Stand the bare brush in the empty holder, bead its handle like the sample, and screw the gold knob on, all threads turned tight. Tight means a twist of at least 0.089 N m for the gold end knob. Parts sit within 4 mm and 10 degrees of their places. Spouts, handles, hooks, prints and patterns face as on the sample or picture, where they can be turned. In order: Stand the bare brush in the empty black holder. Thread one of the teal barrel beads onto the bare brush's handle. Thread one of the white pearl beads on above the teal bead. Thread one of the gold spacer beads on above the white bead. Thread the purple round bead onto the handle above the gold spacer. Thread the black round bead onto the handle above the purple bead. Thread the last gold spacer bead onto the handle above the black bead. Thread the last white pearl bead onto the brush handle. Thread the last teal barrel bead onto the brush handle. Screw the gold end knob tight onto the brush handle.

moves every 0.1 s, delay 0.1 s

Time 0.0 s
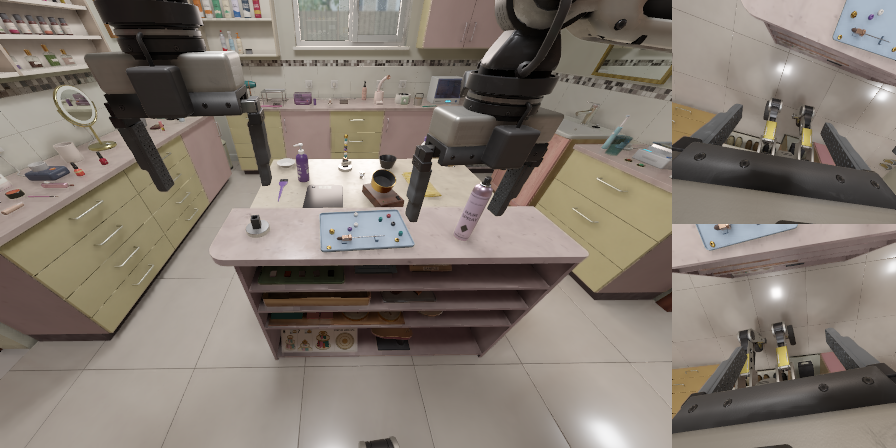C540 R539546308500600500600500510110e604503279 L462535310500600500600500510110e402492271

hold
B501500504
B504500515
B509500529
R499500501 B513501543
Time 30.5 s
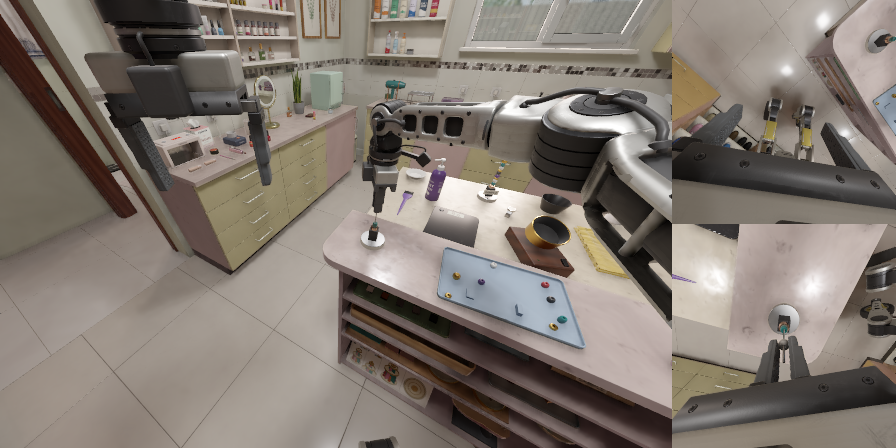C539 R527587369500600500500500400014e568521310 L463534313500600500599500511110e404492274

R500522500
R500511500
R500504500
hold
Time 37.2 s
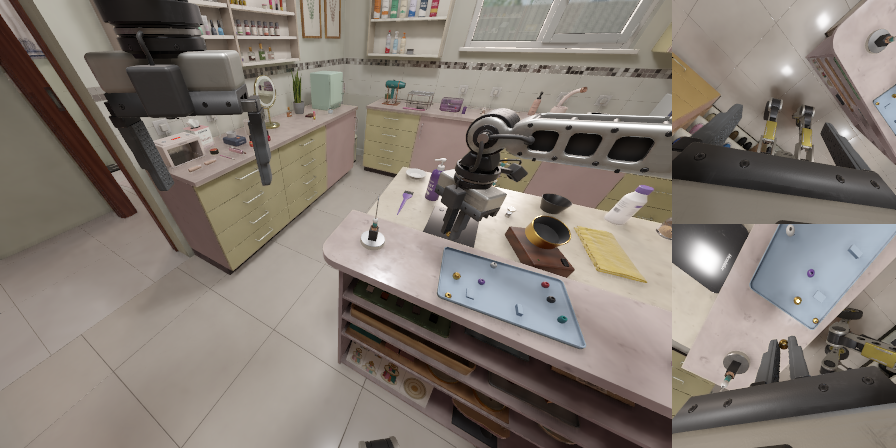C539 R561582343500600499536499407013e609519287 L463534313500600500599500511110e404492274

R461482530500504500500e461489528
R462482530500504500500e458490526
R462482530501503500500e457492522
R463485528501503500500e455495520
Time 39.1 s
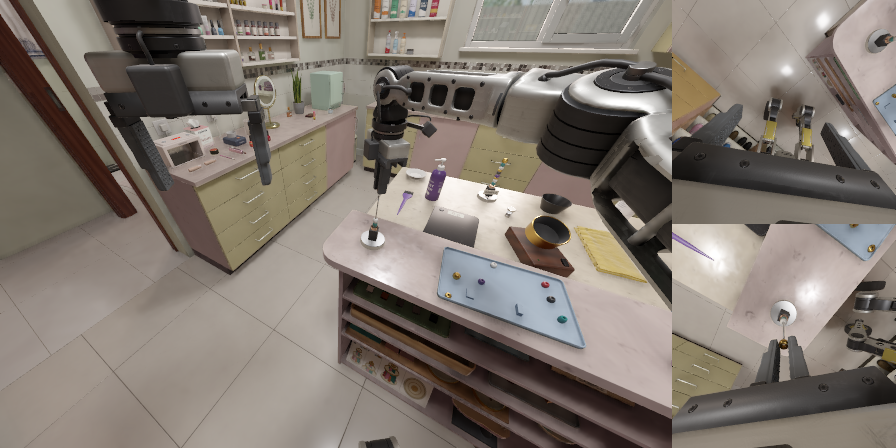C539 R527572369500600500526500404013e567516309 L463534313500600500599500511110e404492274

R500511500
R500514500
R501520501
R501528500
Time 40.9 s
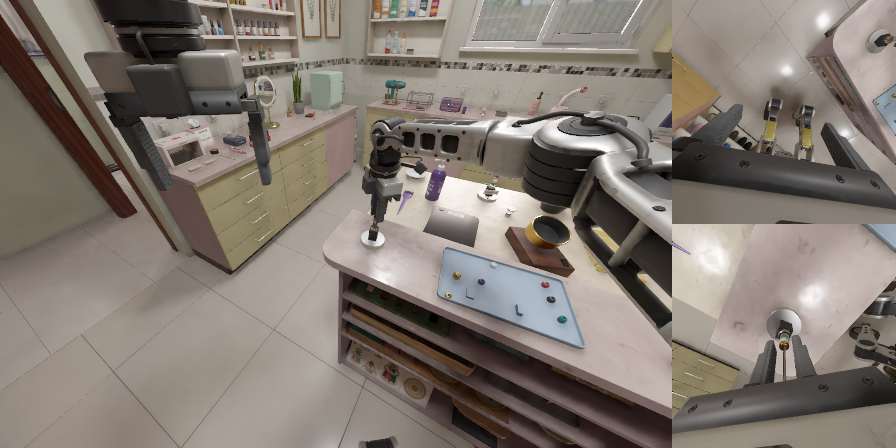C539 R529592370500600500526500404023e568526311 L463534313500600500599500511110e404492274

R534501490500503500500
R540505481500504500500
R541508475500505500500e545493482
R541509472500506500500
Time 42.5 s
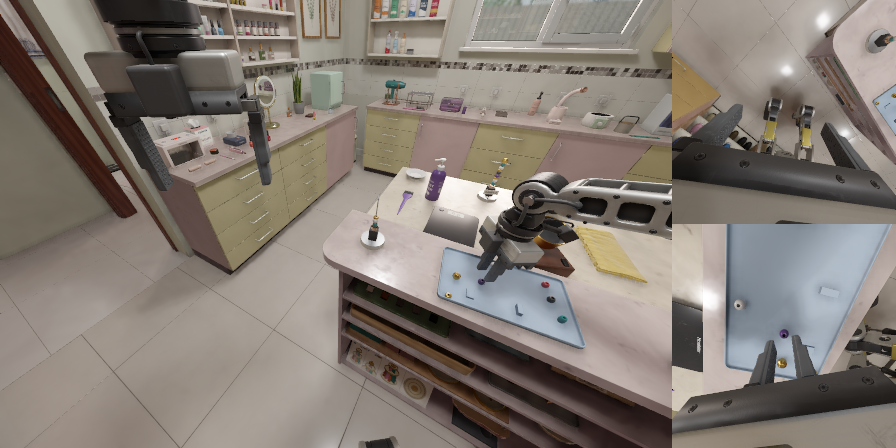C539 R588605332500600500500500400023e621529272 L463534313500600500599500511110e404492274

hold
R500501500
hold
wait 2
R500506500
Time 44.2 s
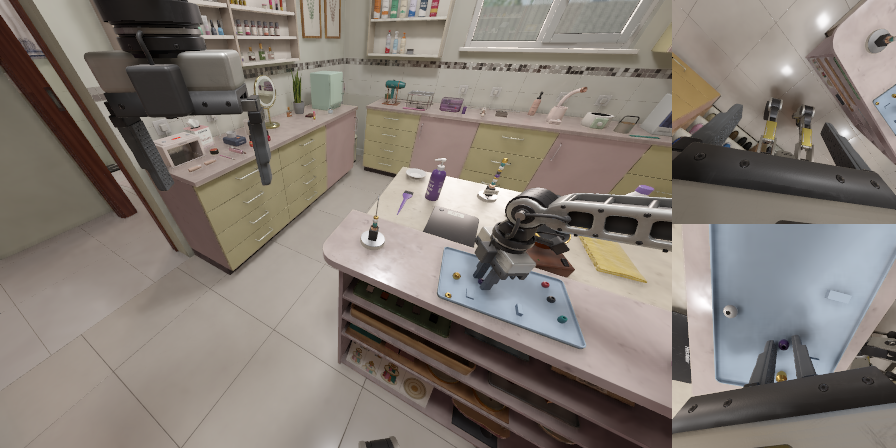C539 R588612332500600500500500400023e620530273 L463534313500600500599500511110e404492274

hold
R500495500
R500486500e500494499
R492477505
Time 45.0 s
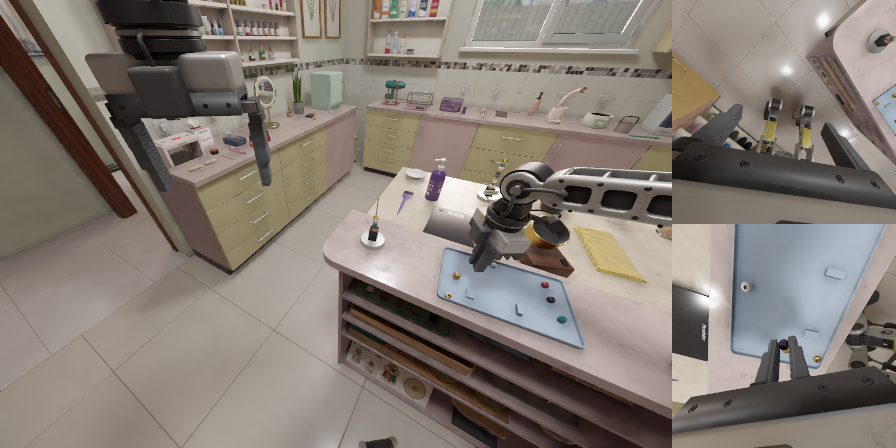C539 R580600337500600500500500400013e618526278 L463535313500600500599500511110e404492274

R460473525
R460474524e469484529
R460474524500500500500
R461472525
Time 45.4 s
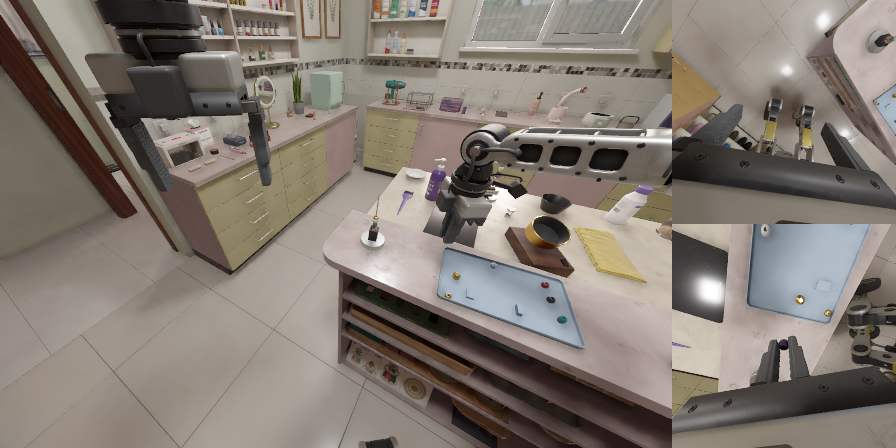C539 R563588347500600500500500400013e606520291 L463535313500600500599500511110e404492274

R461473525
R460474524
R460475524
R463480522
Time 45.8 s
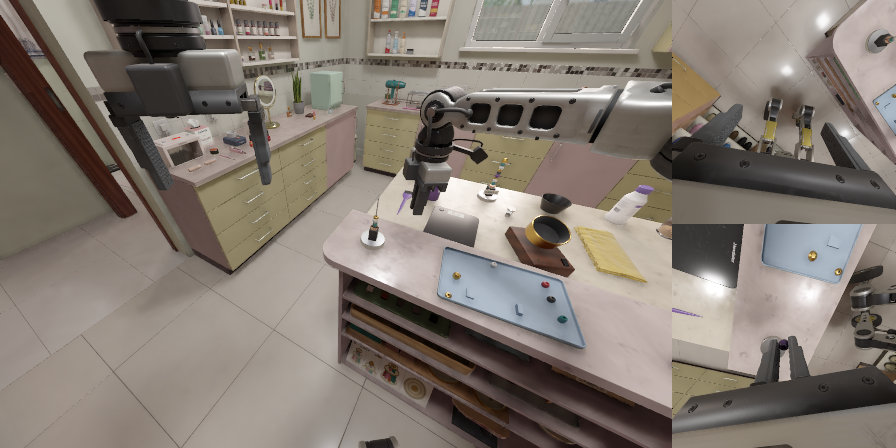C539 R545576358500600500500500400013e589515302 L463534313500600500599500511110e404492274

R468487519
R474494516
R479498513
R486500509
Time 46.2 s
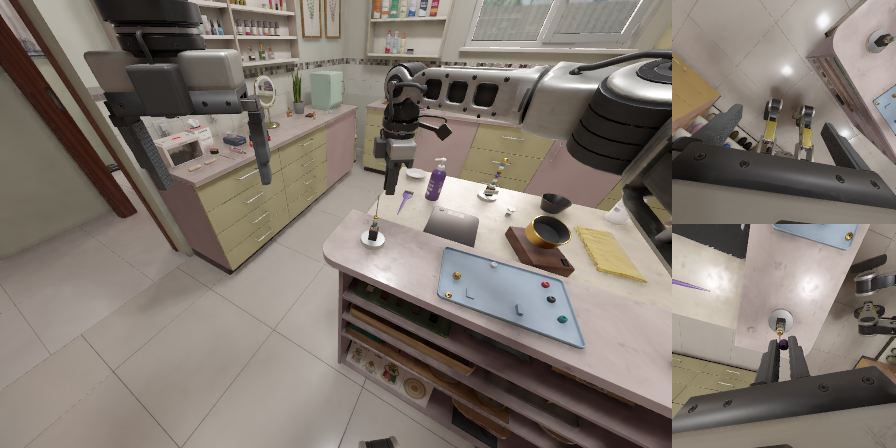C539 R531569367500600500500500400013e572514308 L463534313500600500599500511110e404492274

hold
hold
hold
R500500500
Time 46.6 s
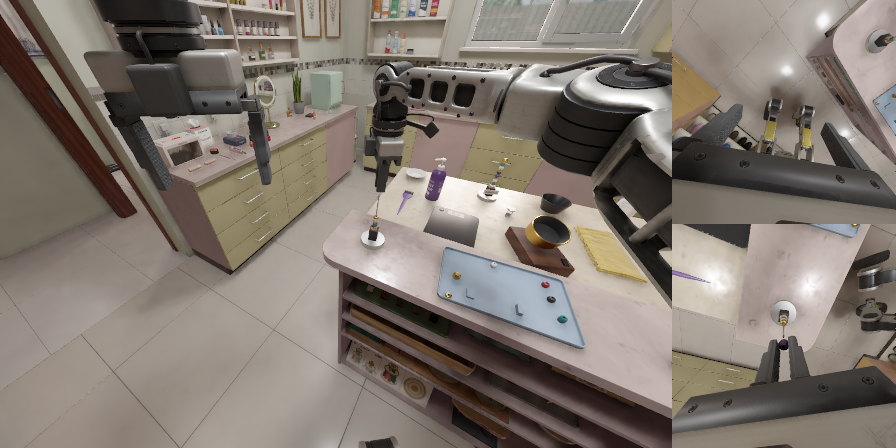C539 R527569369500600500500500400013e567515309 L464534313500600500599500511110e404492274

hold
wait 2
R500506500
R500512500
R500512501
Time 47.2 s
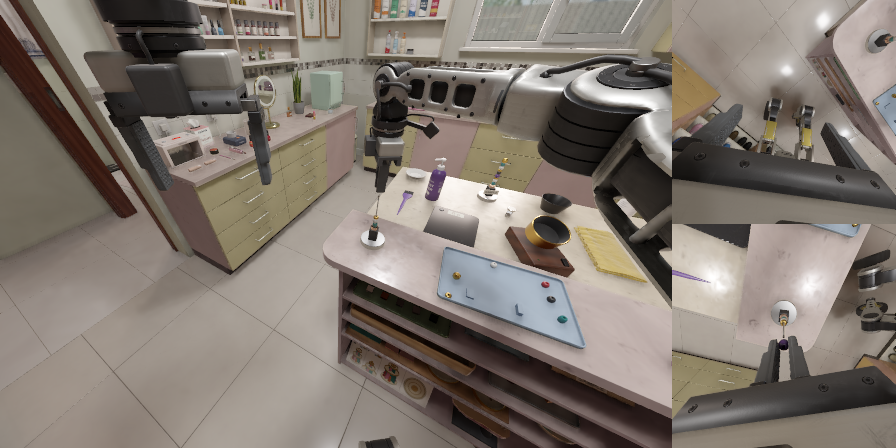C539 R527570369500600500500500400013e567515309 L463534313500600500599500511110e404492274

R500510501
R500512500
R501518500
R501525500
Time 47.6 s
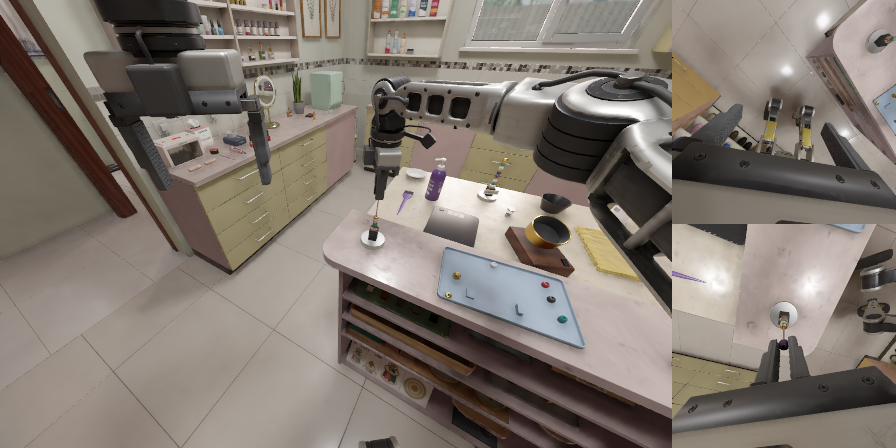C539 R527576369500600500500500400013e568518310 L463534313500600500599500511110e404492274

R500530500
R499527500
R499519500
R500509500
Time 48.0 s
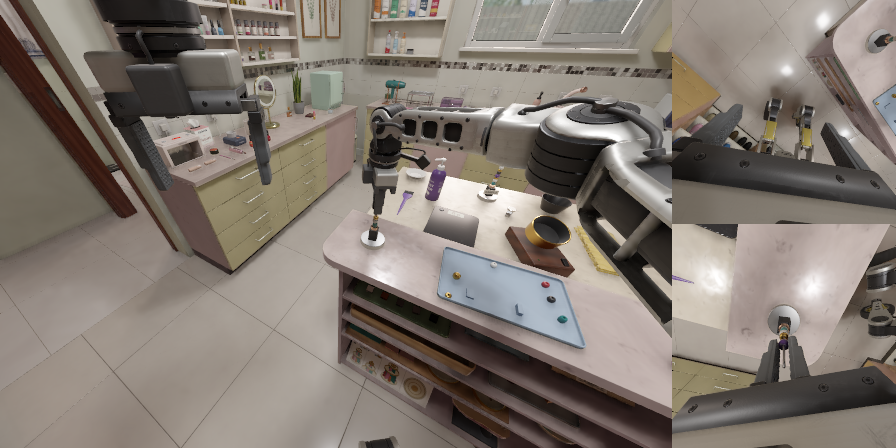C539 R527587369500600500500500400013e568523310 L463534313500600500599500511110e404492274

hold
hold
R500500500500500500510
hold
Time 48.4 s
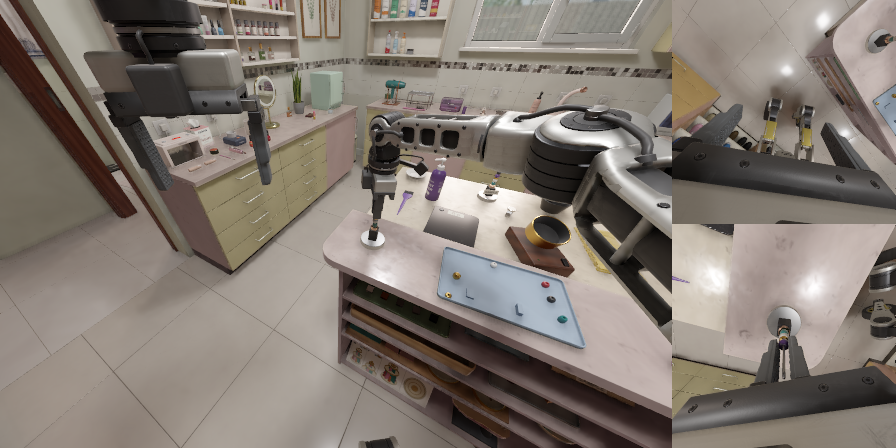C539 R527590369500600500500500400013e568525311 L463534313500600500599500511110e404492274

hold
hold
R502500500
R509499500
R518498499
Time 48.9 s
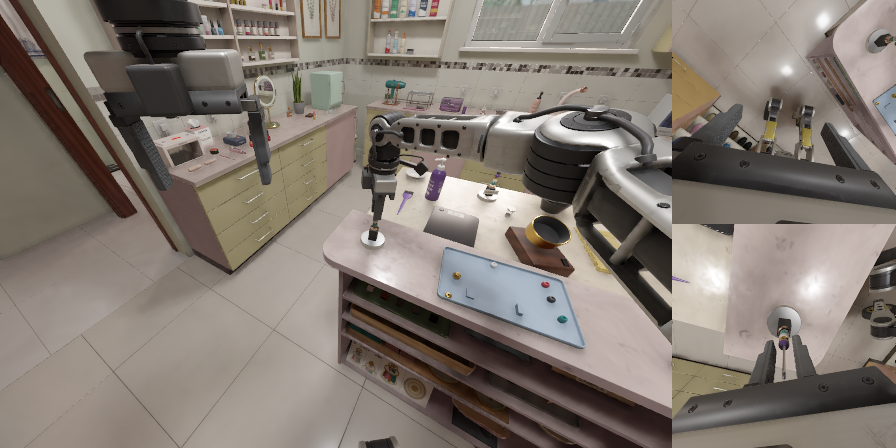C539 R528590369500600500500500400023e568525311 L463534313500600500599500511110e404492274

R529499493e527493493
R538501485500501500500e539492488
R543504480e545495483
R544507476499501500500e544498480
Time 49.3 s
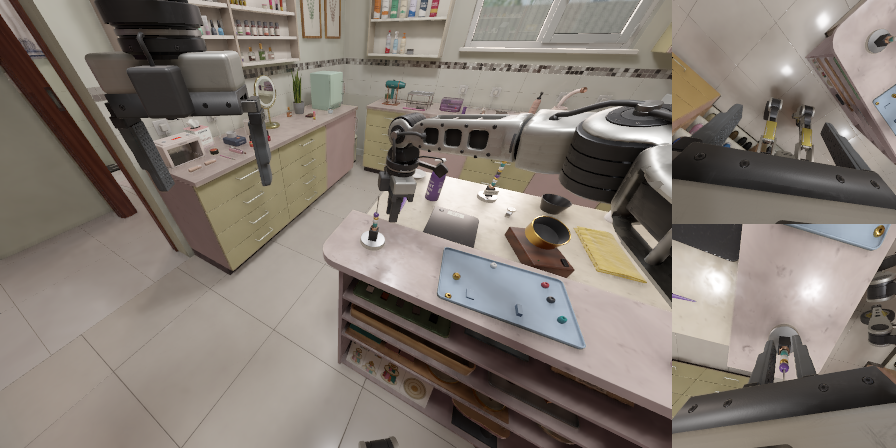C540 R541594365500600501501501400023e582527307 L465538311500600500599500512110e406496272

R544507475499502500500
R544507475
R544507475500501500500
R544507475500501500500
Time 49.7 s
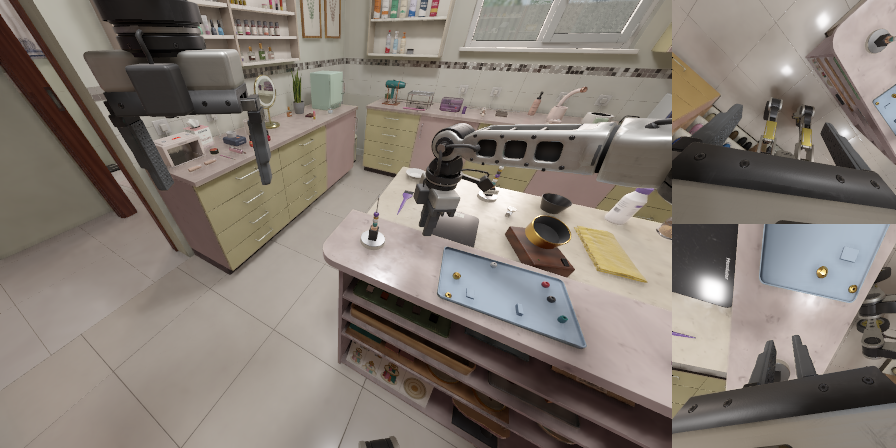C539 R559592355500600500498500400023e599522297 L463534313500600500599500511110e404492274

R543507475
R543508476499501500500
R544508476499502500500
R544507475
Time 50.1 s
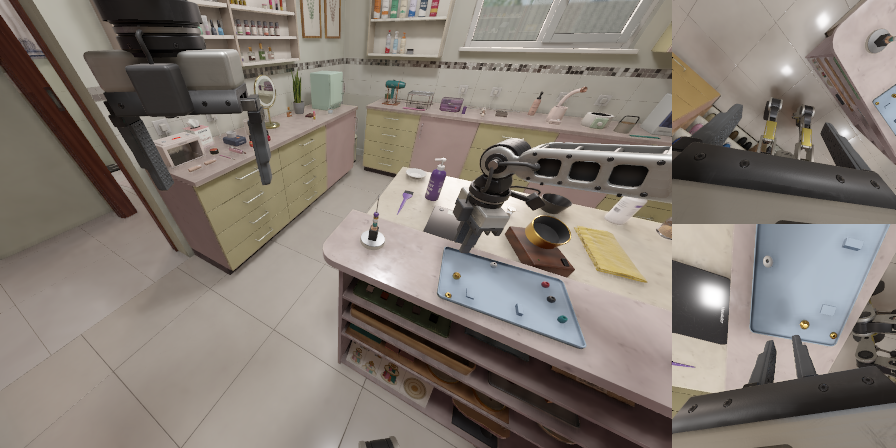C539 R578596344500600500496500400023e613524283 L463534313500600500599500511110e404492274

R544507475500501499500e521506466
R544507475500501499500e518506466
R544507475500502500500e516508465
R544507476
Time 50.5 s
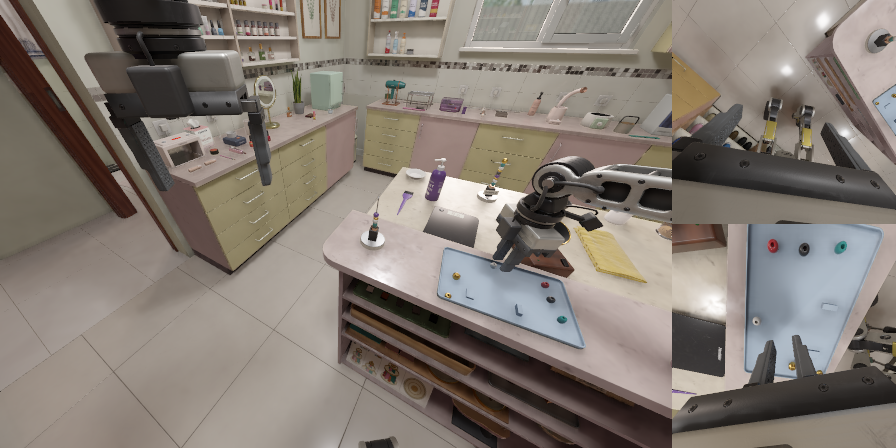C539 R598599333500600500494500400023e623528268 L463535313500600500599500511110e404492274

R542507477
R538507478499501500500
R528508484
R517509490500501499500
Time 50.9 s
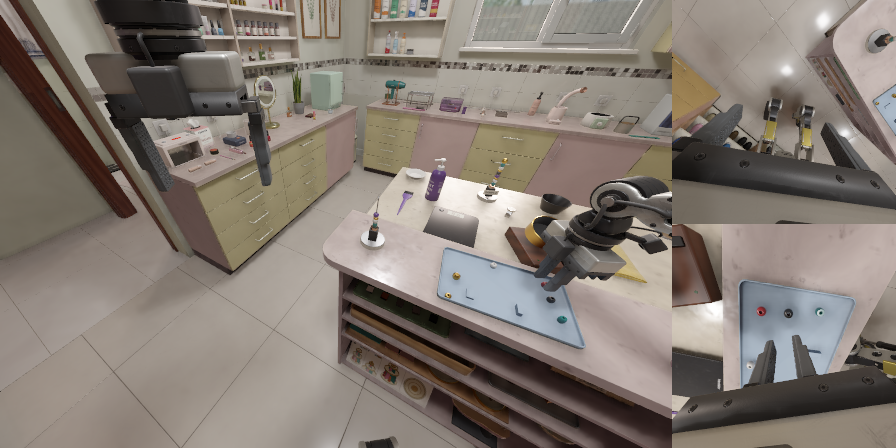C539 R616602323500600500492500400023e628532253 L463535313500600500599500511110e404492274

R509510495
R504510498
R501507500
hold
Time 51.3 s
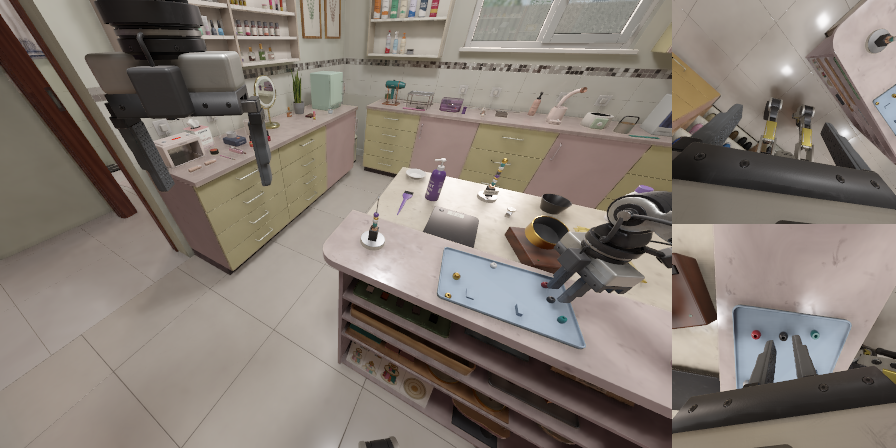C539 R621606320500600500491500400023e628533251 L463535313500600500599500511110e404492274

R500500500
hold
hold
R500506500
R499511500
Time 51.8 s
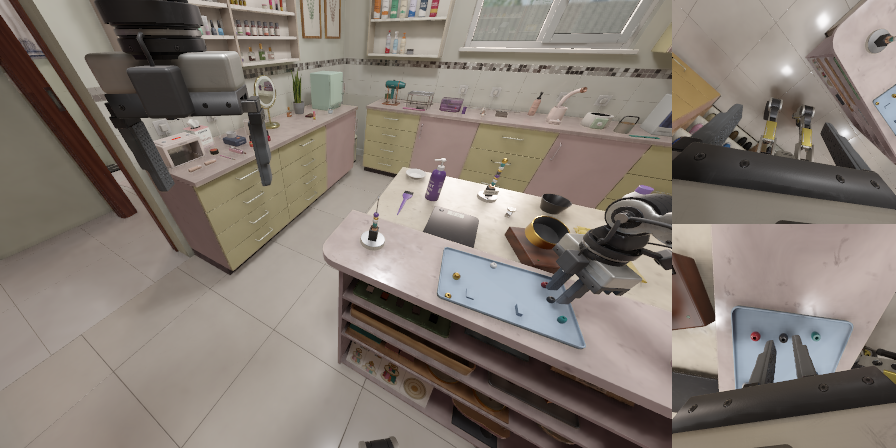C539 R621607320501600500491500400023e628533251 L463535313500600500599500511110e404492274

R499513500
R500511500
R500506500
R500502500
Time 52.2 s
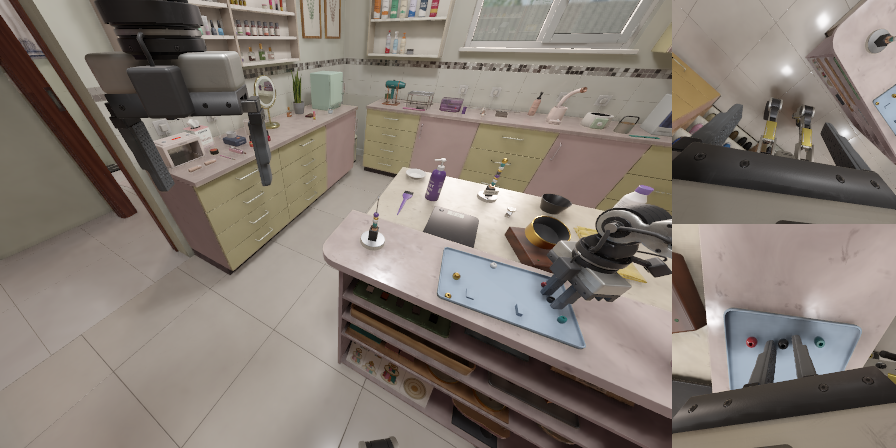C539 R621612320501600500491500400023e628533252 L463535313500600500599500511110e404492274

hold
R500500500500500500486
hold
hold
hold
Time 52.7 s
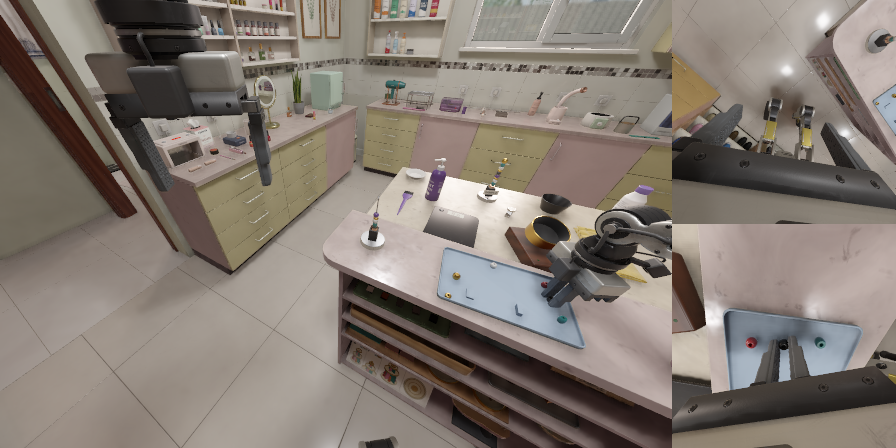C539 R621613320500600500491500400013e628533252 L463535313500600500599500511110e404492274

R500498500
R500491500
R497482501
R486476508
R473475515
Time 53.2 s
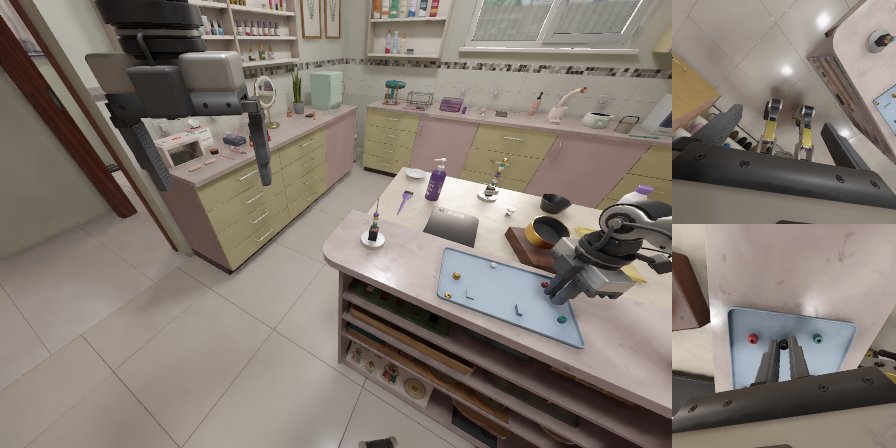C539 R620609320500600500491500400013e628533251 L463535313500600500599500511110e404492274

R463477520
R458480522
R456482522e488487532
R456482522e486484533
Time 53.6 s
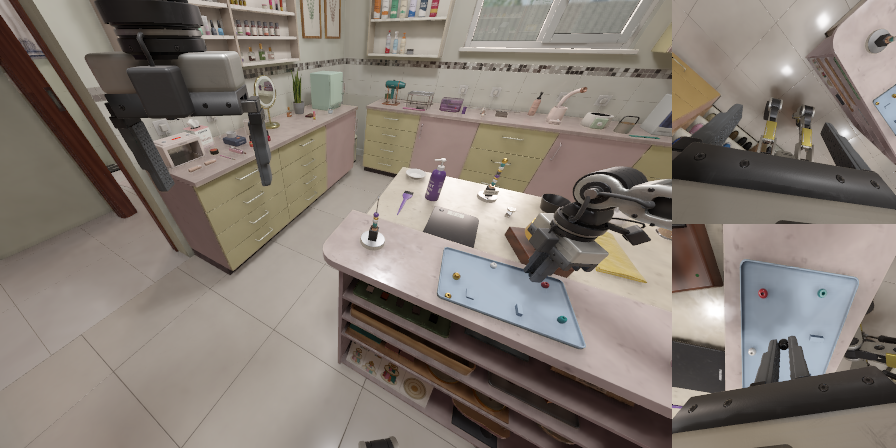C539 R606599328501600500491500400013e626530260 L463535313500600500599500511110e404492274

R457481523
R457482523
R457482523
R457482522
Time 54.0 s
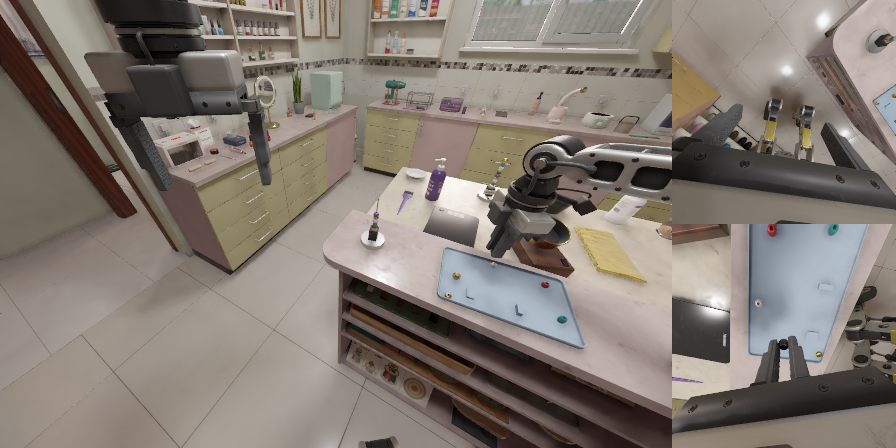C539 R586590338501600500491500400013e619524275 L463534313500600500599500511110e404492274

R457482523
R456482523
R456482522
R457482522e466488526
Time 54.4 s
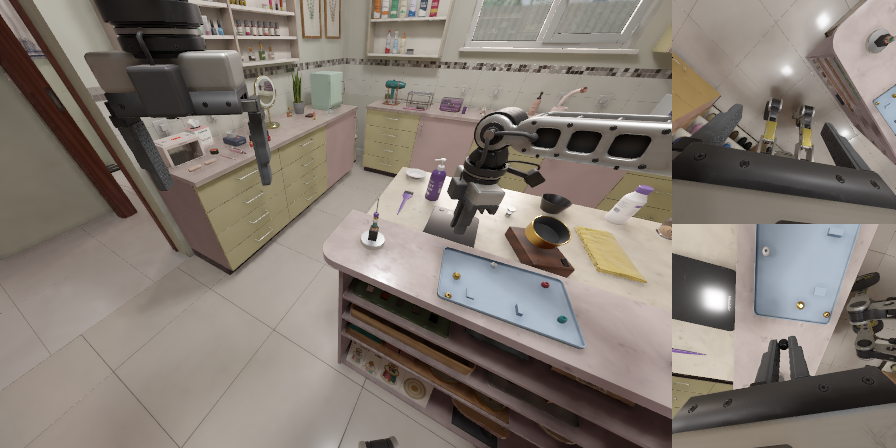C539 R567582348501600500491500400013e607519289 L463534313500600500599500511110e404492274

R457482523e462487525
R457482523
R458483523
R459485522
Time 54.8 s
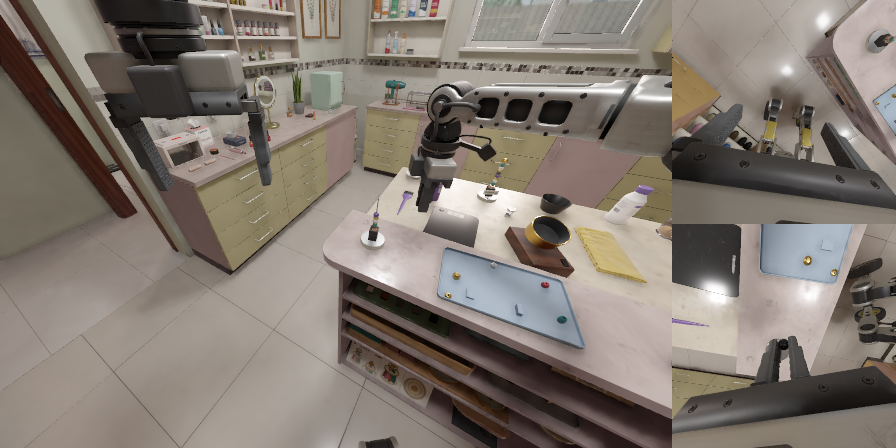C539 R548574358501600500491500400013e590514301 L463534313500600500599500511110e404492274

R464490519
R470494515
R477498512
R483500509
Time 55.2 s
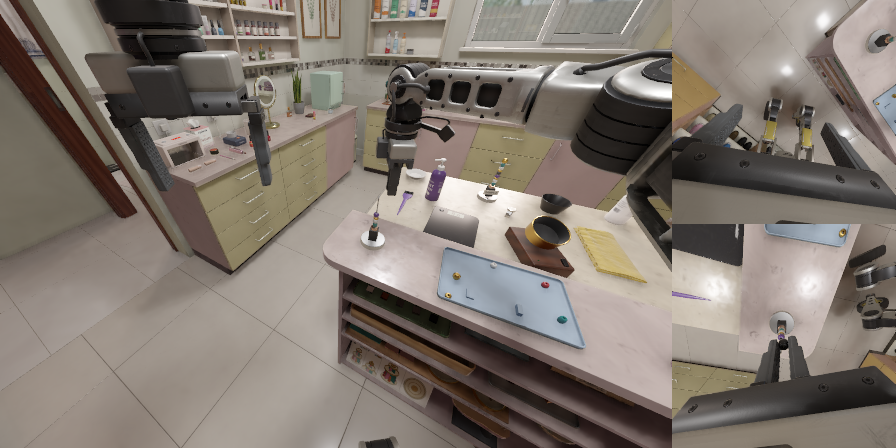C539 R532569367501600500491500400013e573514308 L464535313500600500599500511110e404492274

R491501505
R497500502
hold
hold
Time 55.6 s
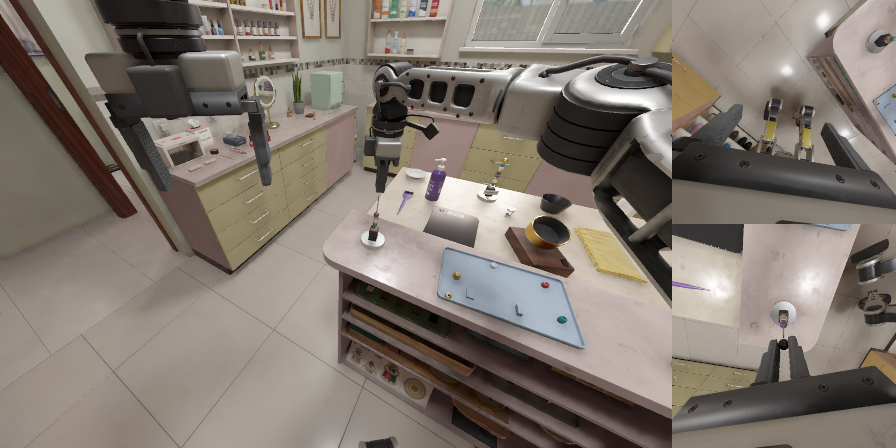C539 R527569369500600500491500400013e567515309 L464534313500600500599500511110e404492274

hold
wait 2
R500506500
R500511500
R500512500
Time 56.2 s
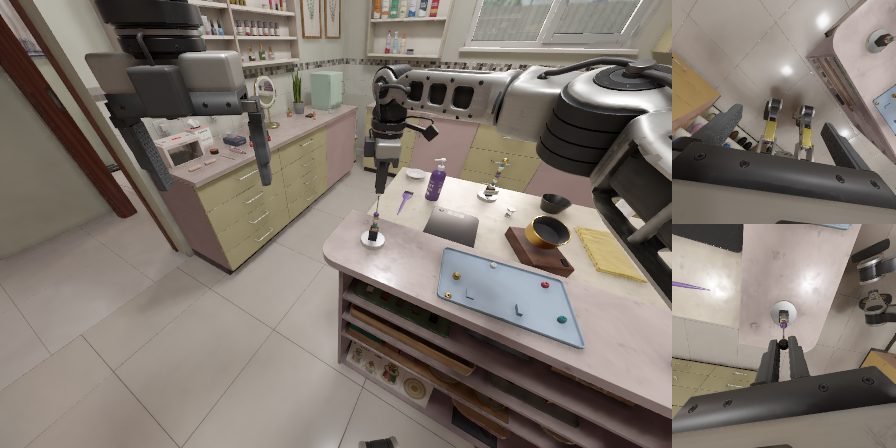C539 R527571369501600500491500400013e567515309 L463535313500600500599500511110e404492274

R500510500
R500510500
R500513500
R500520500
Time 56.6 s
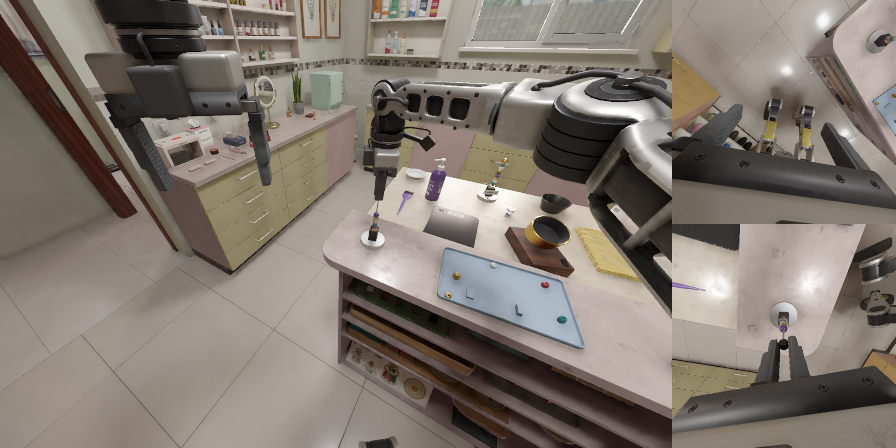C539 R527576369500600500491500400013e567518310 L463535313500600500599500511110e404492274

R501525500
R500523501
R500516500
R500508500
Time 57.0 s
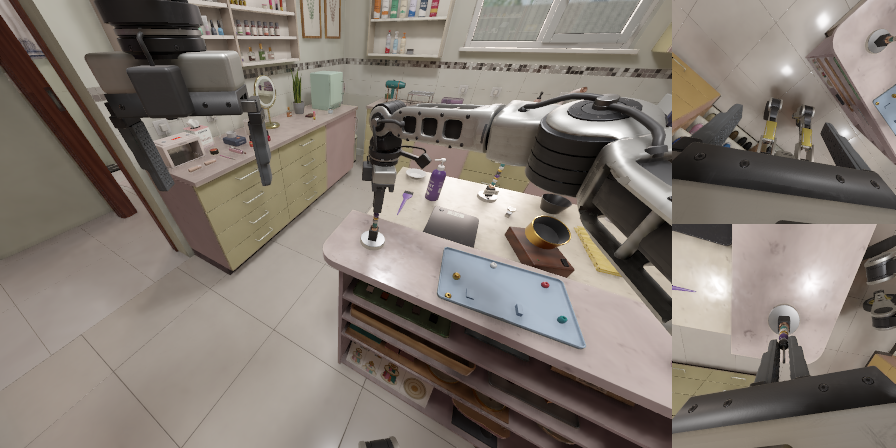C539 R527586369500600500491500400013e568522310 L463534313500600500599500511110e404492274

hold
hold
hold
R500500500500500500510
hold
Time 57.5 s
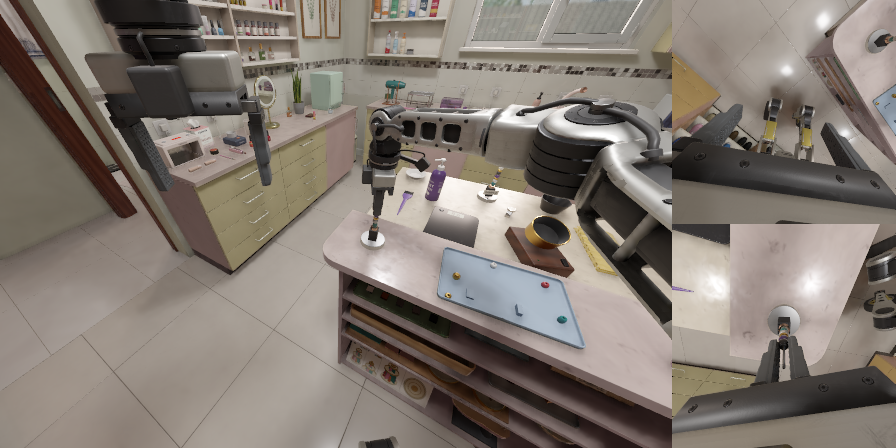C539 R527587369500600500491500400013e568523310 L463535313500600500599500511110e404492274

hold
hold
R504499499
R513498498
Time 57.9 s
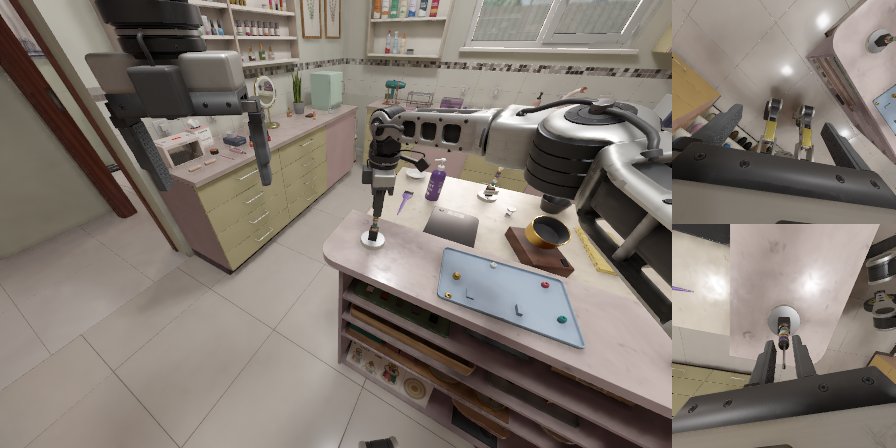C539 R528587369500600500491500400023e568523310 L463535313500600500599500511110e404492274

R522500492500501500500
R528505480500504500500
R530511468500507501500
R530514461500509501500e546494480
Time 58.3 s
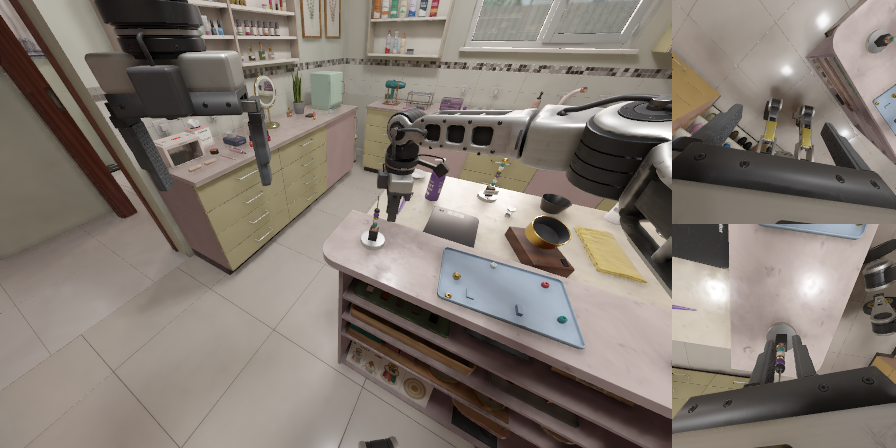C539 R538588363500600500487500401023e578522308 L463535313500600500599500511110e404492274

R529516459500509500500
R527516458499509500500
R527517458499509500500
R527516459499509500500
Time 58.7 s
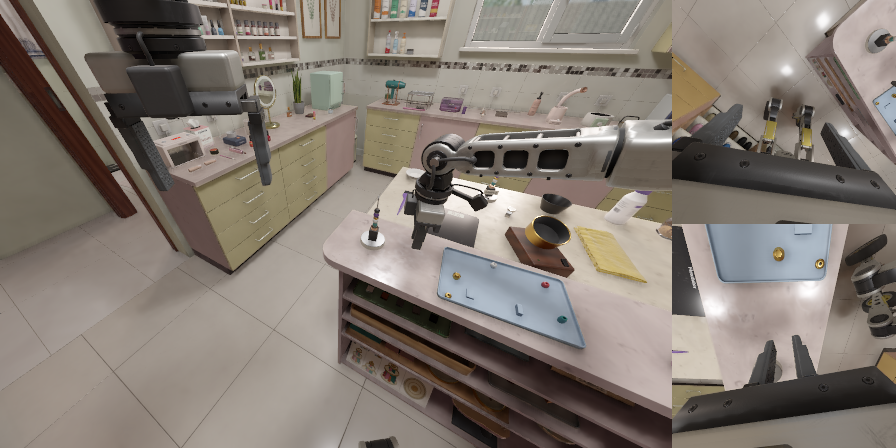C539 R550595345500600501473500404023e598521297 L463534313500600500599500511110e404492274

R527516460499509500500
R526515462500508500500
R521514469500506500500
R514513479499505500500
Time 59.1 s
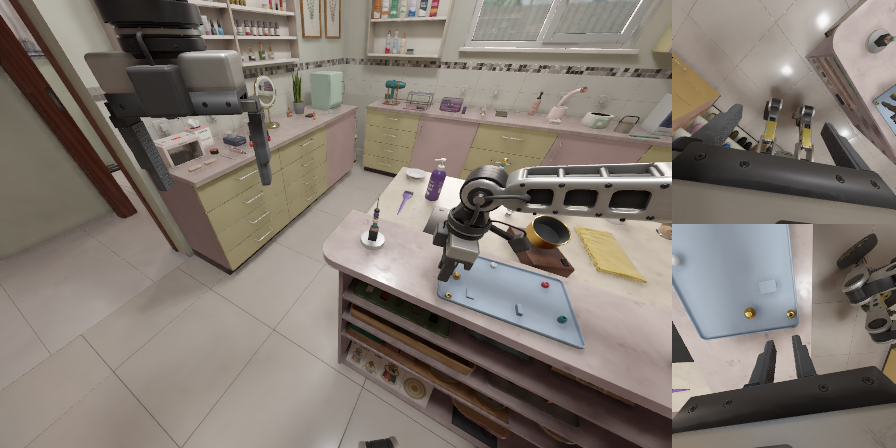C539 R562602328499600501461501408023e612524284 L463534313500600500599500511110e404492274

R507513488
R504512494
R502509497
hold
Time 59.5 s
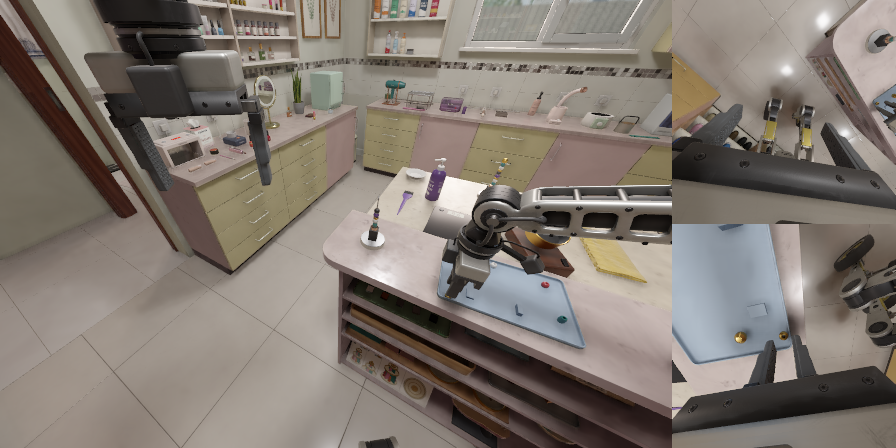C539 R565607323499600500458500409023e616527279 L463534313500600500599500511110e404492274

hold
hold
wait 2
R500500501500498500495
R500500501500494500500
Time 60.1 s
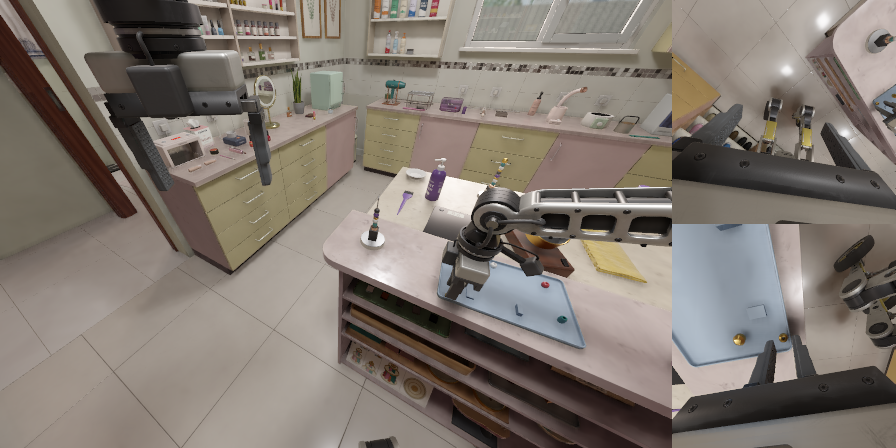C539 R565608323500600500458500409023e616527280 L463534313500600500599500511110e404492274

R500500500500489500500e498496502
R500500500500486500500
R500500501500484500500
R501500501500483500500
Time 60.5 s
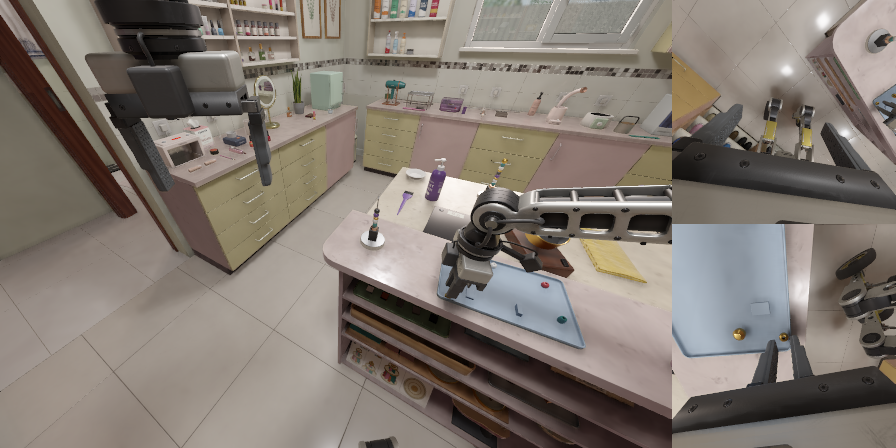C540 R566612323500600500473500404018e618530280 L465538311500600500599500512110e406496272

R501500501500482500500
R501500500500482500500
R500500500500483500500
R500500500500483500500
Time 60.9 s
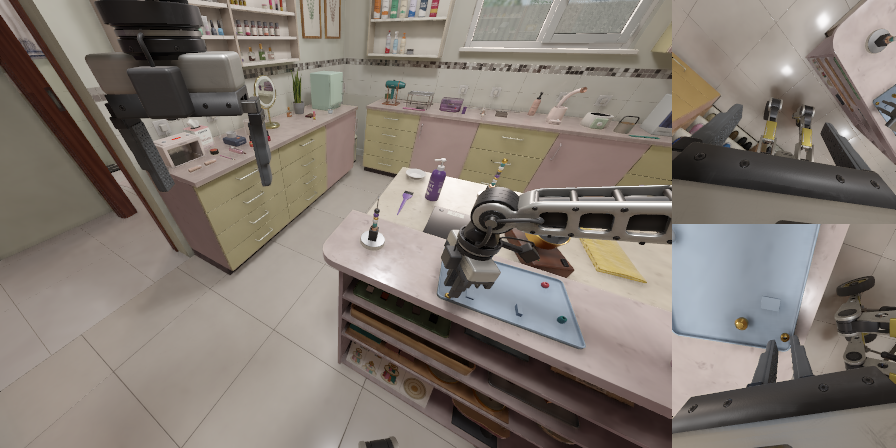C540 R567612323500600500500500400018e618530280 L465539311500600500599500512110e406496272

R500501501500482500500
R500501501500483500500
R500500501500483500500
R501499500500482500500
